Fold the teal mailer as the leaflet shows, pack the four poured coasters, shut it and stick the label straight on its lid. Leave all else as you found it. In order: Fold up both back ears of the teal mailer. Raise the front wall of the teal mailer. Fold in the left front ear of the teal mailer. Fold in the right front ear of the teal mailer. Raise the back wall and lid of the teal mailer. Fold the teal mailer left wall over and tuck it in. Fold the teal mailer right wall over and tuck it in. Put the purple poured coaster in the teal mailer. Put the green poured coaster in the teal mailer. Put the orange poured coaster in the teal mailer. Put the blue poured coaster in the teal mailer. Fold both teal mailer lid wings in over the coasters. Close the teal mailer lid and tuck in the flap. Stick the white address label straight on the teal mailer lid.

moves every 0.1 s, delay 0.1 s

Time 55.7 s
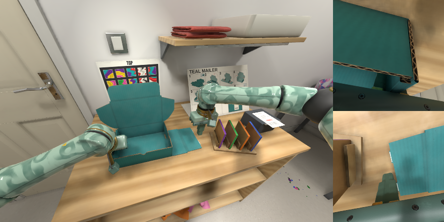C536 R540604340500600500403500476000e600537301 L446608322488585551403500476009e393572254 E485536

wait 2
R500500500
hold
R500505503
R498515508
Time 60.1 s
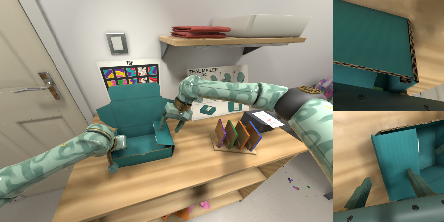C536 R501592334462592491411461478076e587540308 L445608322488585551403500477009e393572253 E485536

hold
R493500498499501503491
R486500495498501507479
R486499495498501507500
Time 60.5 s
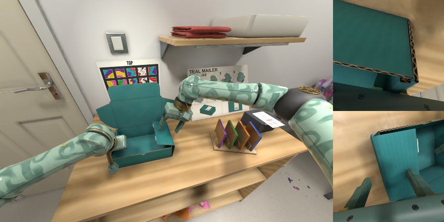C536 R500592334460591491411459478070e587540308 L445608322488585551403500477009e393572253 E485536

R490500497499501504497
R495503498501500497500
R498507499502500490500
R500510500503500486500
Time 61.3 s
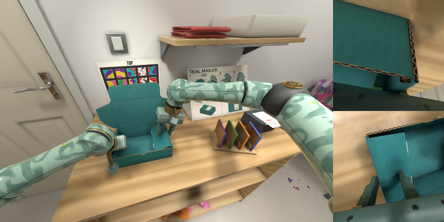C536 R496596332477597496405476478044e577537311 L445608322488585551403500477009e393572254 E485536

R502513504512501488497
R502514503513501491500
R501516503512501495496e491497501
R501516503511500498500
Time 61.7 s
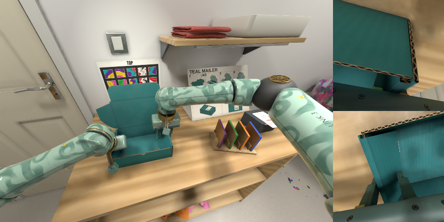C536 R497602334494599512403497477037e570534312 L445608322488585551403500477009e393572254 E485536

R502515503509500501489
R504510503507500501500
R506508503504500500490
R508507504505500500490
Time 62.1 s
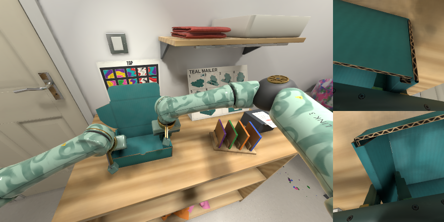C536 R497605335493596526403499477027e570534312 L445608323488585552403500477009e393572254 E485536

R508505505509500499490
R507504507512501499490
R505502508514501500491
R503500509516500501500
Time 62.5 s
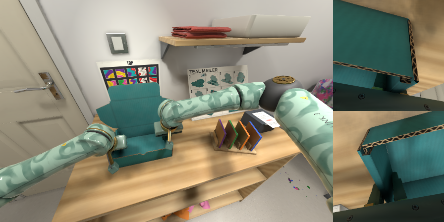C536 R499605336490593535403498477015e574534311 L445608323488585552403500477009e393572254 E485536

R501499508515500501497
R501504505510501501500
R501511503
R501518502 L500503500
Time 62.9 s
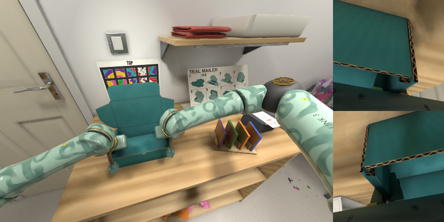C536 R499604338487584552403500476010e575535311 L445608322487585551403500476009e393572254 E485536

R502522501
R502520501
hold
hold
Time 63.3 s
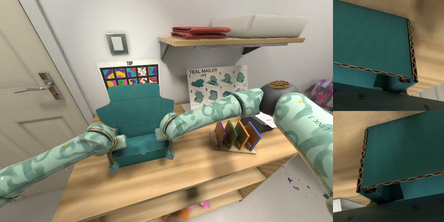C536 R499607338487584553403500476010e574537312 L445608323487585551403500476009e393572254 E485536

hold
hold
hold
R501514502501501500505
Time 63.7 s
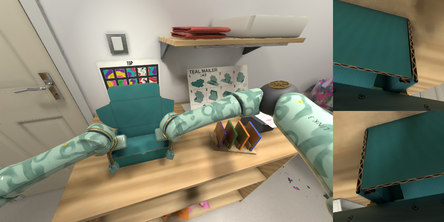C536 R499607338487584553403500476010e574537312 L445608323487585551403500476009e393572254 E485536

R501514502501501500504
hold
R501506502
R501496502502501500517
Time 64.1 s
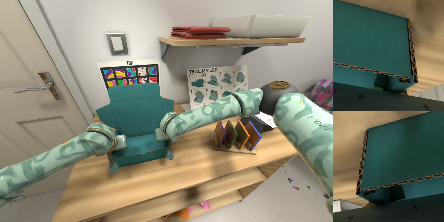C536 R499608338487585551403500476014e574538312 L445608323487585551403500476009e393572254 E485536

R501486503
R500478502
R501472497499498498500
R502466492494495495500
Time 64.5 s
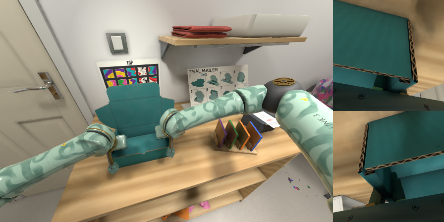C536 R499603338488584552403500477014e575534311 L445608322487585552403500477009e393572253 E485536

R503462489490493493500
R503462487488492493540
R509469489490489495540
R519479492495485498540
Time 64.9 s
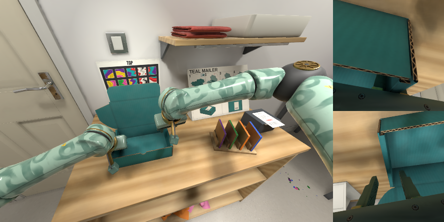C536 R501588334491591541406505468060e577524309 L445608322487585552403500477009e393572253 E485536

R526487495498483501540
R528490495498482502500
R528490495498481502500
R528490495498482502500
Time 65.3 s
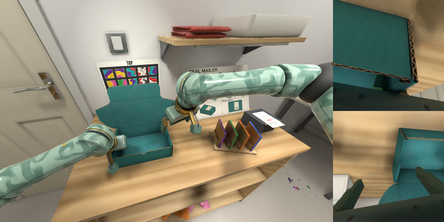C536 R510580331482593533416503446110e592524304 L445608322488585552403500477009e393572253 E485536

R529492496499482501500
R531495498500482501500
R535498501500482501500
R537500502500482501500
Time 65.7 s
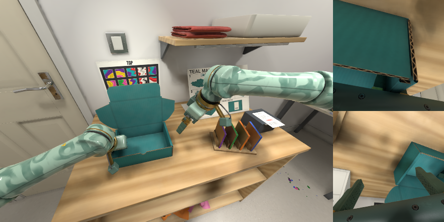C536 R523577329472592526434501425110e608530295 L445608322488585552403500477009e393572253 E485536

R538501503500482501500
R538502504500481501500
R539502503500481501500
R539502503501482501500
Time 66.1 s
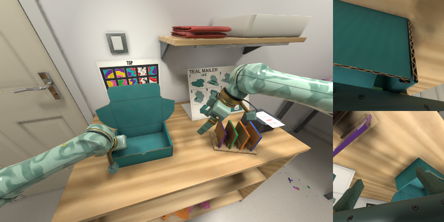C536 R540577331464592517457500410110e621536284 L445608322488585552403500477009e393572253 E485536

R538502503501482501500
R539502503501482501500
R529501503500486501500
R513501501
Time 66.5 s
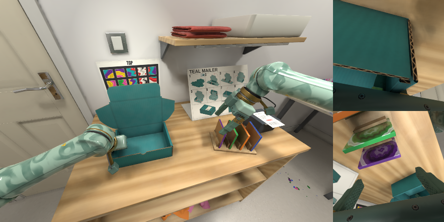C536 R557578332459591508482500402110e627539275 L445608322488585552403500477009e393572253 E485536

hold
hold
hold
hold
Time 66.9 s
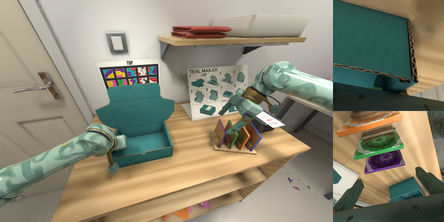C536 R560578333458591505488500401110e628539274 L445608322488585552403500477009e393572253 E485536

R501509503501499499500
R502518505501498499500
R501521504
R500517501
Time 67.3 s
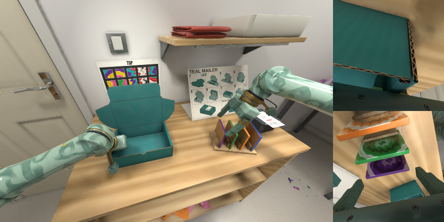C536 R561583334459591505489501401110e627540274 L445608322488585552403500477009e393572253 E485536

R500510499
R500503499500500500500
hold
R500499500500500500482
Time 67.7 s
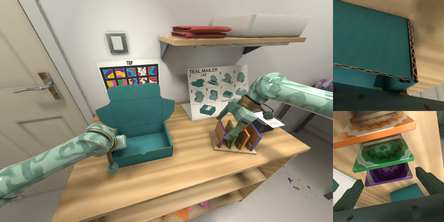C536 R561587334459591505490501401110e628541274 L445608322488585552403500477009e393572253 E485536

hold
hold
hold
R499498500
R499489500500500500497e499493502
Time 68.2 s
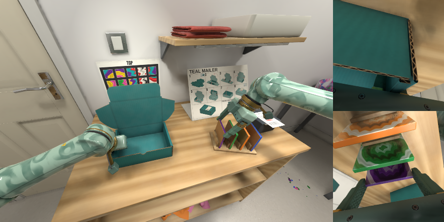C536 R561587334459591505490501401095e628541274 L445608322488585552403500477009e393572253 E485536

R500477500
R500466500
R496462499500501500500
R480467498500508500500
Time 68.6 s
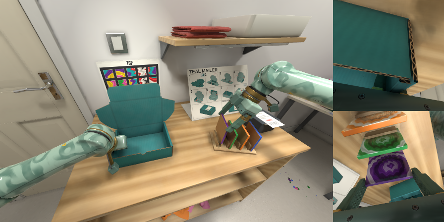C536 R560576334459591505489501401095e627538275 L445608322487585552403500477009e393572253 E485536

R462476497500515500500
R454484496500519500500
R456489495499519499500
R458494494499519499500
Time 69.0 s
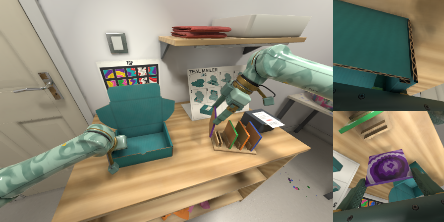C536 R545567332461591514468501405095e623534280 L445608322488585552403500477009e393572253 E485536

R458497494499519499500
R459499493499519499500
R460498493498519498500e469479524
R460498493498519498500e465475521
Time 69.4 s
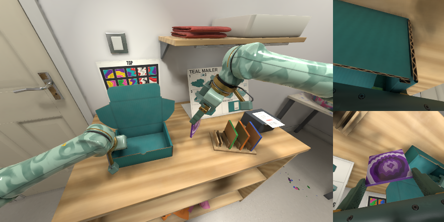C536 R527566330469592522443500418095e613528290 L445608322488585552403500477009e393572253 E485536

R460498494499519498500
R460499493499519499500
R460499493498519499500
R460500492498519498500
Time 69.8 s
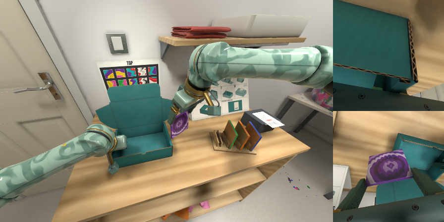C536 R510566327478594527422500437095e596518300 L445608322488585552403500477009e393572253 E485536

R460502490498519498500
R460509485497519499500
R462517480496518499500
R467525480497515499500
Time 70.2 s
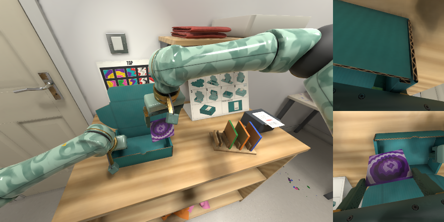C536 R493568321489595528408500462095e574508304 L445608322488585552403500477009e393572254 E485536

R474531484497512499500
R486535492498507500500
R496534497
R501522499
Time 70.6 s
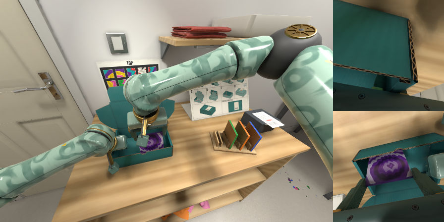C536 R484582316495597526403501476095e557509305 L445608322488585552403500477009e393572254 E485536

hold
R500500500
hold
R500501500
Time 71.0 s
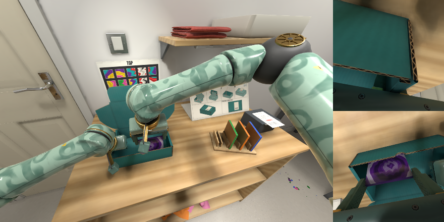C536 R484586316494597526403500476095e557513307 L445608322488585552403500477009e393572253 E485536

R500505501
R499509504
R496510514
R494509523
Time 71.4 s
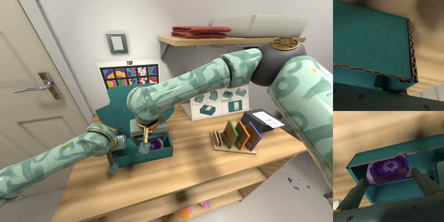C536 R484589317494597525403500476095e556514307 L445608322488585552403500477009e393572253 E485536

R494512526
R494515525
R495518522
R496520519
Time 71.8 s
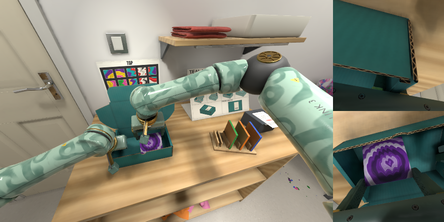C536 R481594328494597525403500476095e554520309 L445608322488585552403500477009e393572253 E485536

R497522515
R497522513
R498522510
R499520507
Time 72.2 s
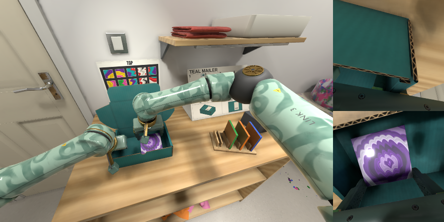C536 R480603334494597525403500476095e552528311 L445608322488585552403500477009e393572253 E485536

R500516504
R500510502
hold
R500501500501499499510
